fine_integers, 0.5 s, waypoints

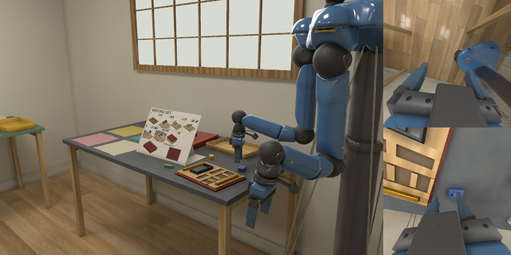R 369 -290 76, 0 1 -100, -16 -99 -1, 44. L 305 377 124, 14 -8 -99, -47 -88 1, 94. Base. Camera 371 1326 654, 14 -96 -25, -99 -14 -2
36857,-29031,7559,-31235,2579,-14,4366,30477,37654,12372,29959,-7484,2368,9400,0,0,0

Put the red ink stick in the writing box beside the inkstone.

34149,-36349,7558,-29284,11409,-6,4366,30485,37666,12363,29960,-7483,2365,9400,-5,11,3
